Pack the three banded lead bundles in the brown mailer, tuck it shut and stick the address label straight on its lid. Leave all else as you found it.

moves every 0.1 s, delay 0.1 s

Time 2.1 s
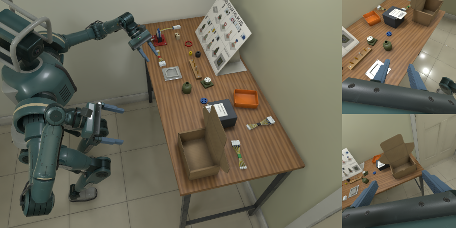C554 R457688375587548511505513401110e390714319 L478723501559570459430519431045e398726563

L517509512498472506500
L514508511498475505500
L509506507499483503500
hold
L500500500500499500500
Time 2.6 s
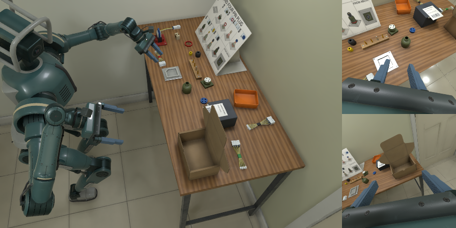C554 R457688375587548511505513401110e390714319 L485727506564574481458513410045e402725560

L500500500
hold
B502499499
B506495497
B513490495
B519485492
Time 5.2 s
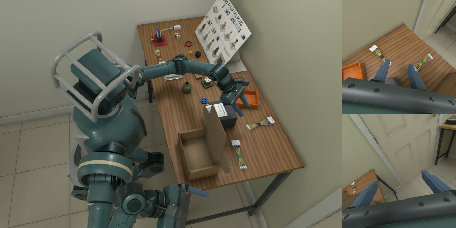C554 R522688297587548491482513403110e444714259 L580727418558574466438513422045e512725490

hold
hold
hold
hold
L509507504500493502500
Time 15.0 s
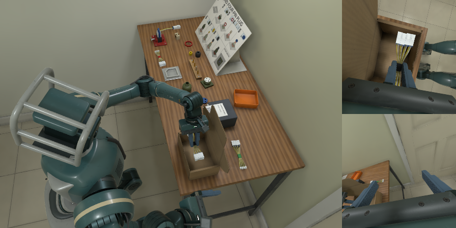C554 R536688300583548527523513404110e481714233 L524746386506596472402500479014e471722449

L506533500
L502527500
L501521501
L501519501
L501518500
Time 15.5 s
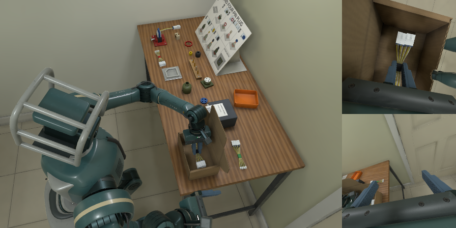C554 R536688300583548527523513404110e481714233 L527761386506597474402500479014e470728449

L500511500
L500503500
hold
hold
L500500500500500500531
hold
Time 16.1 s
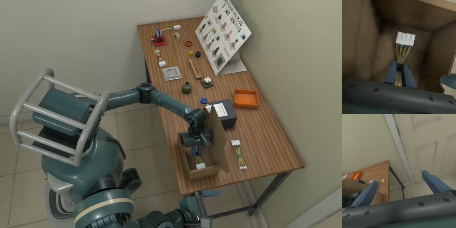C554 R536688300583548527523513404110e481714233 L527765386506597474402500479014e469729449

hold
hold
hold
hold
L498487500
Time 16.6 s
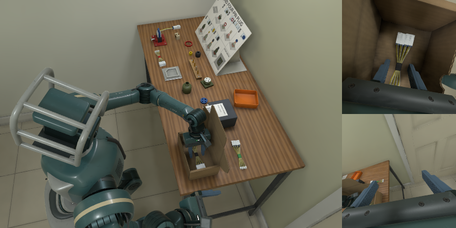C554 R536688300583548527523513404110e481714233 L527765386506597474402500479045e469729449

L495464499
L494449498
L493447498
L487454504499495500500
L478465514498487499500e488480522
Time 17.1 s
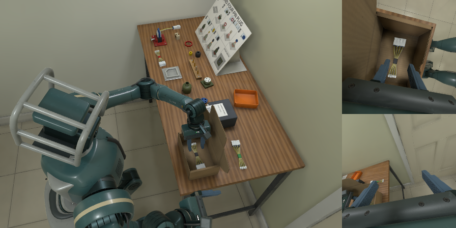C554 R536688300583548527523513404110e481714233 L524743386506596474402501478045e471718450

L469478525498480499500e474489537
L463489533497475498500
L461496537497472497500
L460499539497470497500
L462500540498470496500
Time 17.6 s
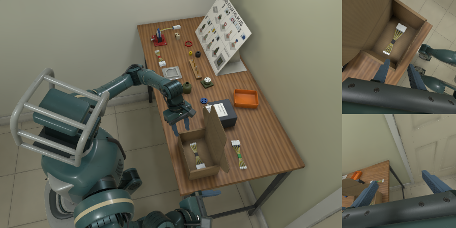C554 R536688300583548527523513404110e481714233 L506735402522595476421503439045e451716472

L466502542498470496500
L474503544498470496500
L481503547499469496500
L489503549499470496500
L496503551499470495500
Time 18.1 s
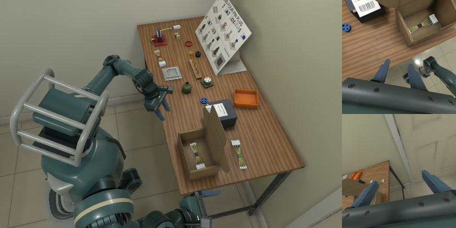C554 R536688300583548527523513404110e481714233 L491736426540591491468505405045e423717485

L503504553500470494500
L509504555500470494500
L516504557500471494500
L523505558500471494500
L526505559500471494500
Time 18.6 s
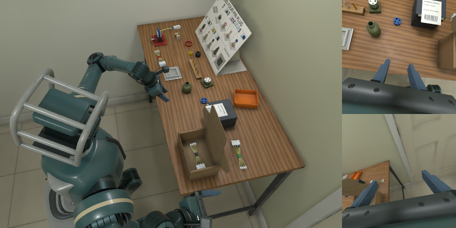C554 R536688300583548527523513404110e481714233 L495737453548587513519504402045e411716486

L525505559501471493500
L521504560501470494500
L516503561501470495500
L509503560502470496500e514500498
L502503559501470498500e514498498
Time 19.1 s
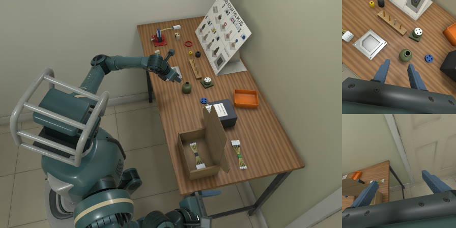C554 R536688300583548527523513404110e481714233 L507740486542581540569500427045e416719486

L494502559500470499500
L486501557500470500500
L478500556499470500500
L471500554497470501500
L467502552496470501500
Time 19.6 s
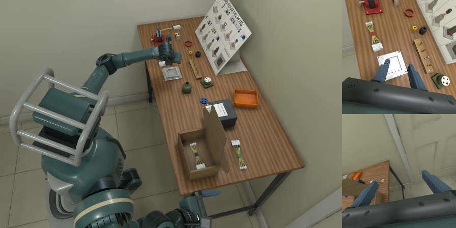C554 R536688300583548527523513404110e481714233 L501741521512581557598498482045e423718485

L467506549496471501500
L472511542497476501500
L480517529498483500500
L489516516499490500500
L496509506
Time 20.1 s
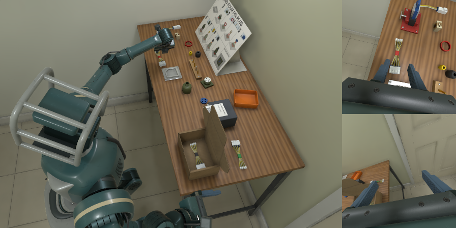C554 R536688300583548527523513404110e481714233 L486747543486585551596500526045e428717483

hold
L501500500500500500500
hold
hold
L498509507500500500486
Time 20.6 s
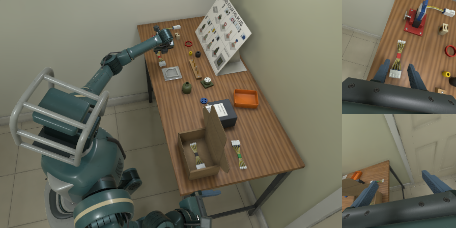C554 R536688300583548527523513404110e481714233 L486748544485585551596500528045e428717483

L496518515
L495523518
L495523517500501500500
L496521513
L498519509
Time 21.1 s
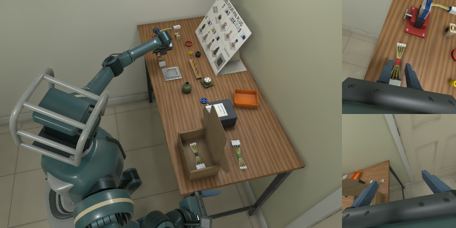C554 R536688300583548527523513404110e481714233 L483758552485585551596500528031e430720482

L499518506
L499516505
L499510503
hold
hold
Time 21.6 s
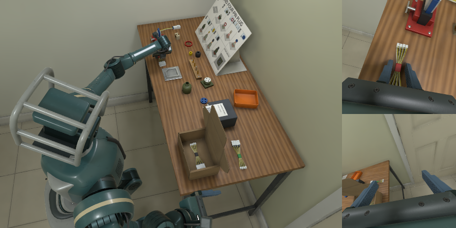C554 R536688300583548527523513404110e481714233 L483766555485585551596500527031e431722482

hold
L500500500500500500478
hold
hold
hold
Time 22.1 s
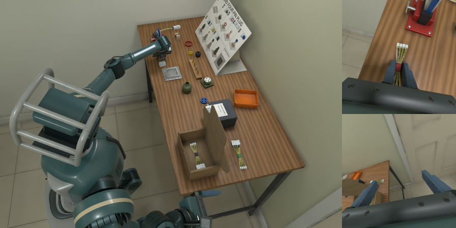C554 R536688300583548527523513404110e481714233 L483766555485585551596500527014e431722482

hold
hold
hold
L500500500500500500490
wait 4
L500483500
L501466498500501500500
L506463485499508500500
L514470470498516500500
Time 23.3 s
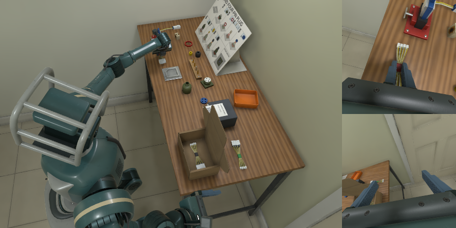C554 R536688300583548527523513404110e481714233 L483756554487585551597500525013e428718483

L520474459498523500500
L523476452497527500500
L524479447496529501500
L525480445496530501500
L524480444497531501500
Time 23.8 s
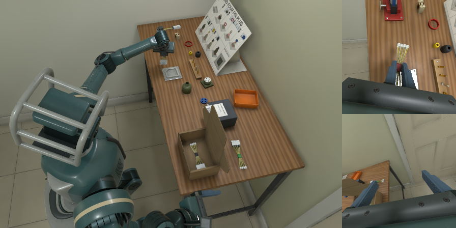C554 R536688300583548527523513404110e481714233 L493744532507587549599501484013e420717485

L522480443497531501500
L520481442497530501500
L518482440498530501500
L516483439498531501500
L515484439498531501500
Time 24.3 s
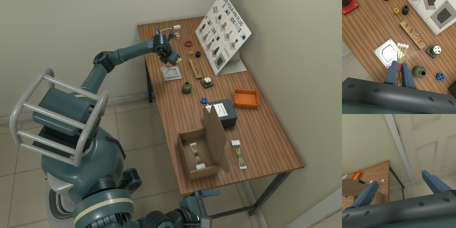C554 R536688300583548527523513404110e481714233 L505732497531589533570501429013e420715485

L513484438499530500500
L511485436499530500500
L508486437499531500500
L507488438499531500500
L507491438499530500500
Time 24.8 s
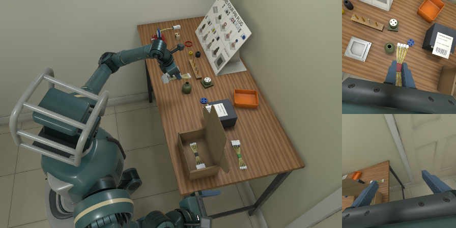C554 R536688300583548527523513404110e481714233 L510724463543590509520501402013e429715483

L507493438499530500500
L506495440499530500500
L505497441499530500500
L505500443500530500500
L506503444500530500500
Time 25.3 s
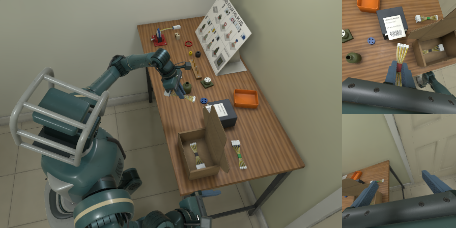C554 R536688300583548527523513404110e481714233 L512721433542590486469500405013e441715479

L506506445500529500500
L505508446500529500500
L505510448500530500500
L505512449499530500500
L507514450499529500500
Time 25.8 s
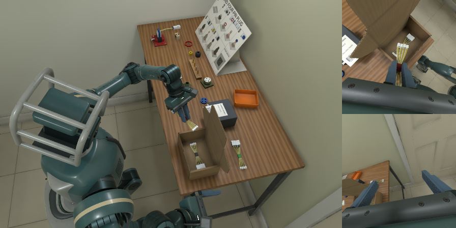C554 R536688300583548527523513404110e481714233 L515725403527590466422500437013e457717467

L508517454500527500500
L510519465500521499500
L511518477500515499500
L507511489500508499500
L503503497
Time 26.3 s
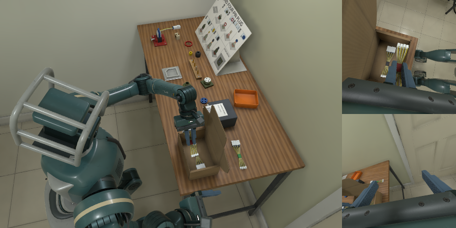C554 R536688300583548527523513404110e481714233 L520735381509590457402500479013e469721452

L500500500
hold
L501502501
L508513502
L515525502
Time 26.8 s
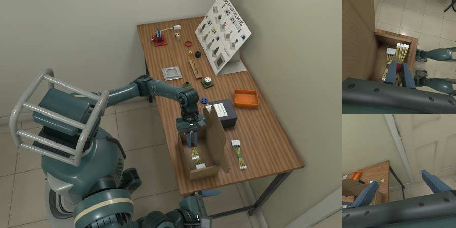C554 R536688300583548527523513404110e481714233 L521737381510590457402501479013e469722452

L517533501
L515535501
L510533501500500500500
L505528501
L502523501
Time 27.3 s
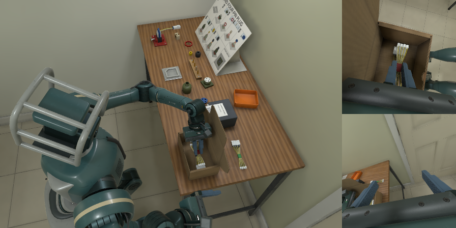C554 R536688300583548527523513404110e481714233 L528753381509590457402500479013e469728451

L501519500
L500511500
hold
L500502501
hold
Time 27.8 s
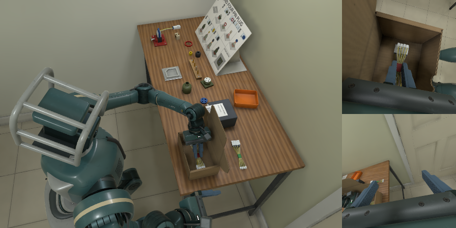C554 R536688300583548527523513404110e481714233 L528759381509589456402500479013e467732451

L500500500500500500500
hold
hold
hold
R509513505500491500460 L500500500501500500517
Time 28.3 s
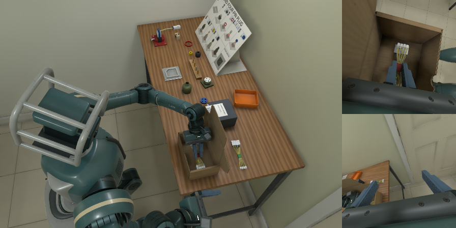C554 R536688300583548527523513404110e481714233 L528759381509589456402500479013e467732451

R518528511500482500460 L499497500
R524539515499477500460 L497479499501500500500
R526543519499473500460 L493458499
R527545521499472500460 L491451499
R528546522499473500465 L487454500
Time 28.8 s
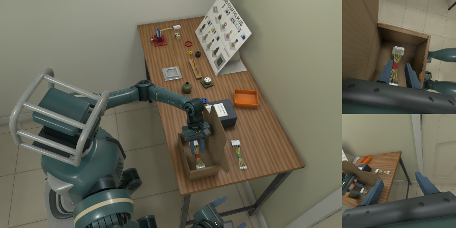C554 R549708309564549559562512423070e479735237 L526745381510590457402501479030e469725452

R528545525499475499500 L473462504500500501500
R527541527498477499500 L458471508
R525535529497483498500 L450478511
R523530529497488498500e525496513 L448482512
R522526535496490498500e534518530 L449484515
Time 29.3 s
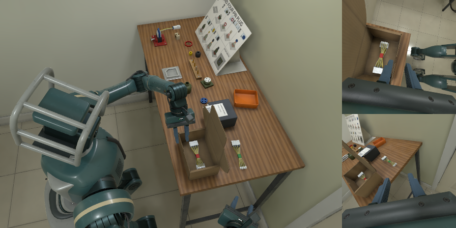C554 R564730324539551577587508450044e487732240 L504729386510590457402501479030e462720462

R521522544494490499500e540524542 L451484520
R518517551492487500500e544517550 L471483530498500501500e470490526
R515513553490484500500e544507555 L499482542497499500500e470488523
R512511555489481500500 L523484546497498499500e480492515
R509508556488479501500 L538489543497498499500
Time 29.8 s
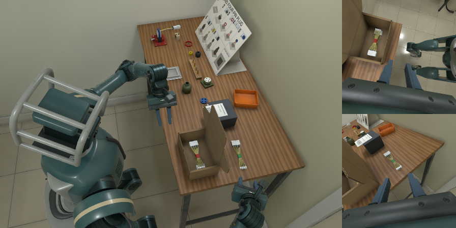C554 R573739348521561576596502472044e506740262 L494720401511589455403500478030e450716473

R508509554488479500500 L546492539497498499500
R507512551488479499500 L548494536497498499500e508488496
R505517539491484499500 L550494534498497499500e512484493
R503521525494490499500 L552495533498497498500e518484488
R503517512497495500500 L550496529498498498500
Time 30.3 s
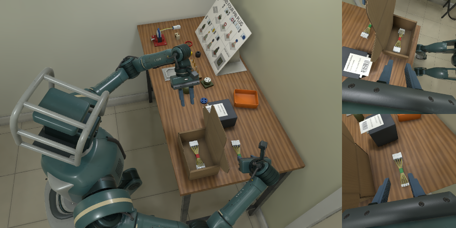C554 R576747375494576564600500509044e523731298 L522716423514585450404500473030e454710470

R502507504 L545497526498498499500
L530499517
L512500506
L503500501
hold
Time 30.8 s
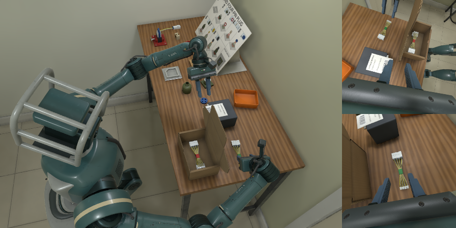C554 R577749376493577564599500511044e523731299 L535715431516584448404501472030e461705464

R500500500500500500486
R500505505
R500513512500499500500
R500519517500498500500
R500520518
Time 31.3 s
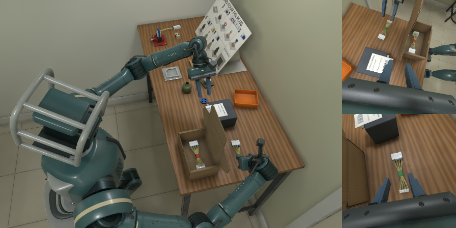C554 R577754380492577564599501512039e523732303 L535715431516584449404501471030e461705464

R499519514
R499517510
R500516507
R499516505
R499511503
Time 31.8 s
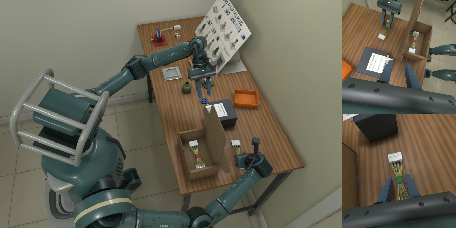C554 R577763386492577564599500513030e521735307 L535715431516584449404501471030e461705464

hold
hold
R500500500500500500478
hold
hold
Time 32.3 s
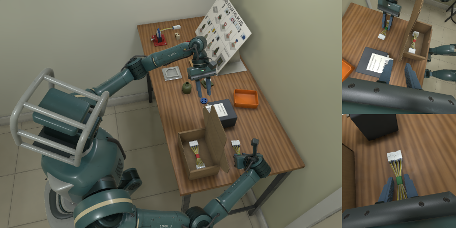C554 R577764386492577564599500512022e521735307 L535715431516584449404501471030e461705464

hold
hold
hold
R501482500 L505501503499497499496
R500464499 L509503506498495499500
R498455490501501500500 L509503507498495500500
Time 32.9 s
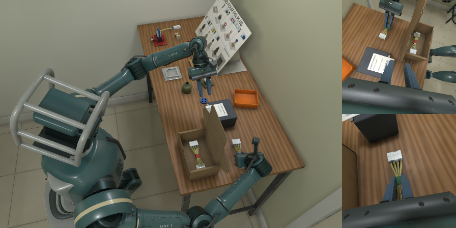C554 R577757386492577564599500512013e522732307 L537715432519583448405501468026e461705464

R496455480503503500500 L508503504498496500500
R495453471504504501500
R493451467504504501500e500494472 L501500500
R491451464504504501500
R488454462504504500500
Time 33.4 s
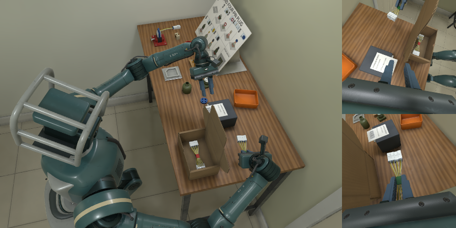C554 R573731370496572569600500505013e523728292 L539716433520582447407500464026e461705464

R484457461503504498500 L500500500
R481461462502503498500
R481470468501502498500
R484479475500502498500
R491489487
